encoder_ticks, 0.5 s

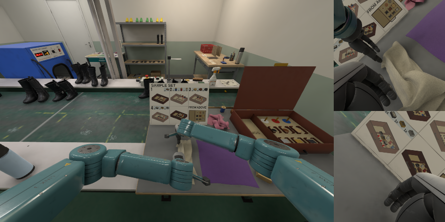R joints 66 18 -82 78 30 -67 69, 575 -68 33, 0 0 -100, 100 0 0, 45, tips 15 17 124, 21 77 125, 4 77 125. L joints 63 5 -96 103 22 -96 98, 386 -56 41, 0 0 -100, -100 0 0, 25, tips 16 -26 124, 21 -66 125, 4 -66 125. Torso joints 381. Base. Head 0 37. Camera 131 0 581, 80 0 -60, 0 -100 0
2797,2253,1120,2933,2386,1287,2828,45,15,17,124,21,77,125,4,77,125,2770,2101,961,3220,2296,957,3164,25,16,-26,124,21,-66,125,4,-66,125,381,0,0,2048,2049,2471

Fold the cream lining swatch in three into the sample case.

2784,2246,1115,2914,2373,1307,2832,45,16,16,124,21,77,125,4,76,125,2762,2099,936,3196,2283,986,3178,13,16,-32,123,21,-62,124,4,-64,124,381,0,0,2048,2050,2471
